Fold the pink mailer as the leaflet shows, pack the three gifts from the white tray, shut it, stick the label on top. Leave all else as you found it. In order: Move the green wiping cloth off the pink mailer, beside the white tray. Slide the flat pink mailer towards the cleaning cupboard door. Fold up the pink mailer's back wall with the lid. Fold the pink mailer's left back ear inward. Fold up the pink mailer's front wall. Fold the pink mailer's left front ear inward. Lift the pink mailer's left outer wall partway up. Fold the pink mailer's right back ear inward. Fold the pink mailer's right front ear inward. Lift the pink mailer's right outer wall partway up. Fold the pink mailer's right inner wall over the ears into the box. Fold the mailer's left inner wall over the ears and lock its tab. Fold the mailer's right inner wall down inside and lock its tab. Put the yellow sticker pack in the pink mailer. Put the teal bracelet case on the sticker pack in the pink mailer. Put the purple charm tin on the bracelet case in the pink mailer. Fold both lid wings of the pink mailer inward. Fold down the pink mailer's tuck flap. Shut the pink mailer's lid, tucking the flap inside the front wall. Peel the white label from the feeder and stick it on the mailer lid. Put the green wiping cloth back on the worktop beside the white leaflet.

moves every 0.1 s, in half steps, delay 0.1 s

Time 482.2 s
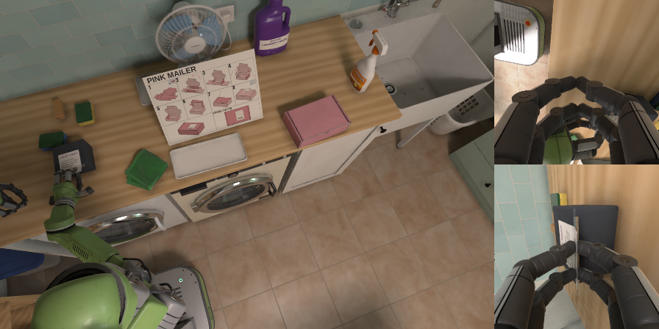C568 R346754345471543586514591460000t519494646i518505647m482505646r482493646e429717251 L320736314514599508451500587000t519505646i518492646m482495646r482508646e338695239

R517424476494500500500
R532414475489500496500
R550416473483502494500
R566436464479502493500
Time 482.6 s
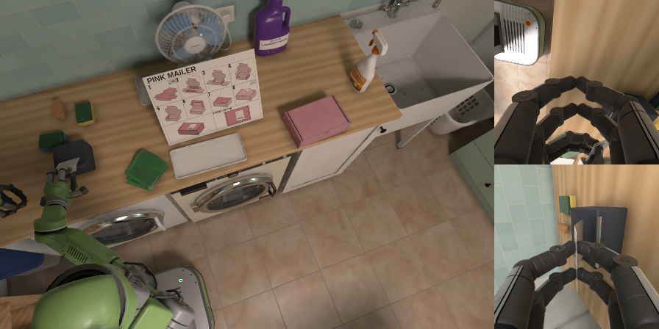C568 R351738339471548583516588454000t519494646i518505647m482505646r482493646e434712248 L320736313514599508451500587000t519505646i518492646m482495646r482508646e338695239

R571462455479502493500
R561484458485502495500
R545496469489502494500
R523502483
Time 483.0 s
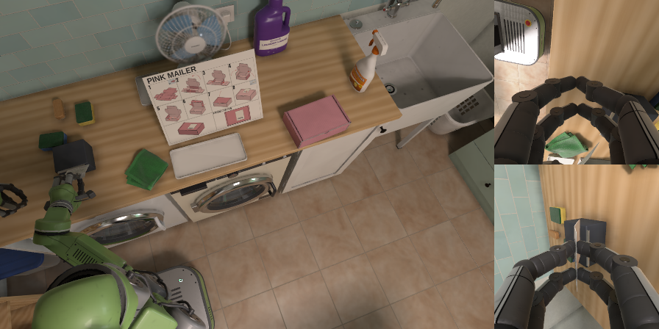C568 R364732331474560576519580443000t519494646i518505647m482505646r482493646e443707242 L320736313514599508451500587000t519505646i518492646m482495646r482508646e338695239

R506500494e503504499
Re499506502
hold
hold
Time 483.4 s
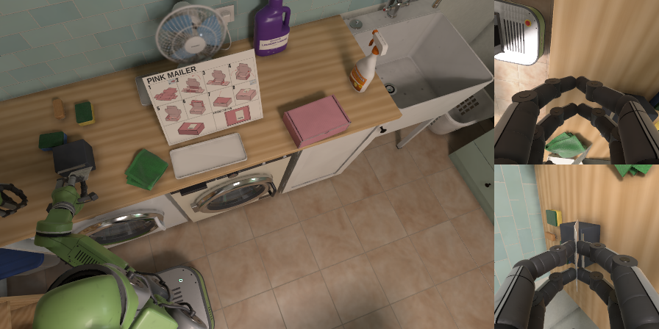C568 R366732330475561575520579442000t519494646i518505647m482505646r482493646e445707241 L320736314514599508450500587000t519505646i518492646m482495646r482508646e338696239

hold
Rt499510495m501489495
hold
R501500498
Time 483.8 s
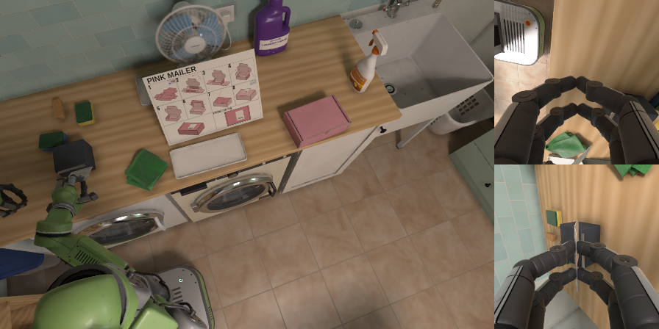C568 R366732330475561575519579442000t518494646i518505647m482505646r482493646e445707241 L320736313514599508451500587000t519505646i518492646m482495646r482508646e338696239

hold
hold
hold
B500499500
B500496500
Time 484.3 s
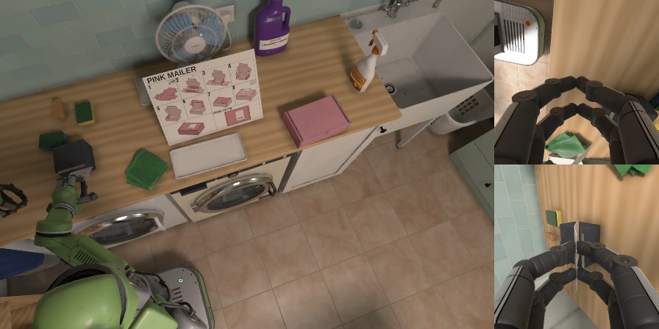C568 R366732330475561575520579442000t518494646i518505647m482505646r482493646e445707241 L320736313514599508451500587000t519505646i518492646m482495646r482508646e338696239

B499492500
B499488501
B499483501
B498479501
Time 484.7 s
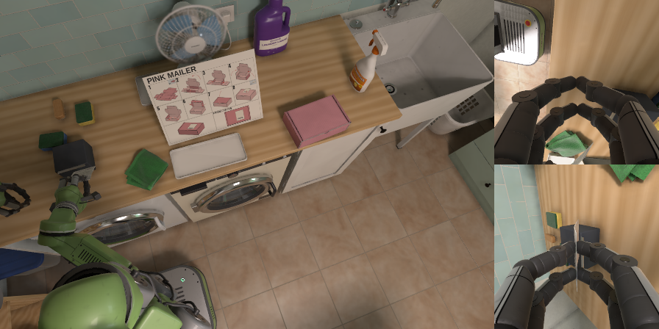C568 R369732330475561575520579442000t518494646i518505647m482505646r482493646e448707242 L323736314514599508450500587000t519505646i518492646m482495646r482508646e341696240

B498475501
B498471501
B497467501
B497464502
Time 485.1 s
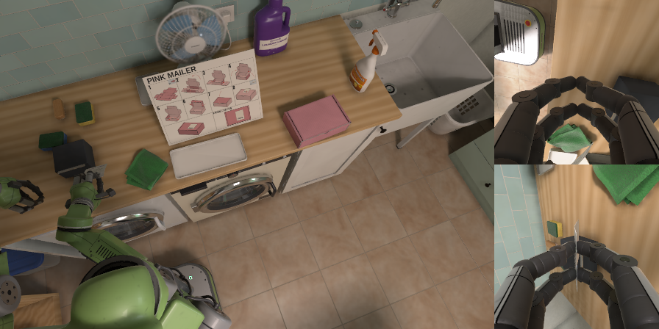C568 R380732333475561575520579442000t518494646i518505647m482505646r482493646e459707245 L335736317514599508450500587000t519505646i518492646m482495646r482508646e351696242

B497461502
B497457502
B496454502
B496450502
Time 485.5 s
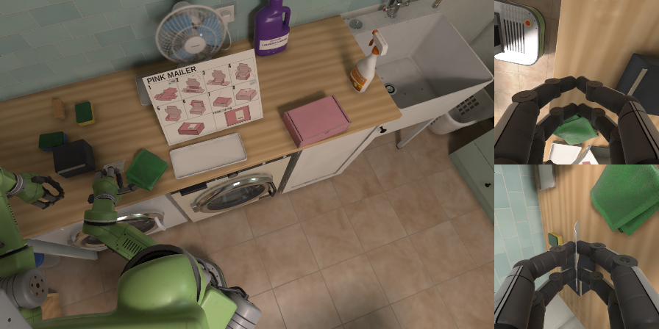C568 R397732337475561575520579442000t518494646i518505647m482505646r482493646e475707249 L351736321514599508450500586000t519505646i518492646m482495646r482508646e368696246

B496447502
B495445502
B495443503
B495440503
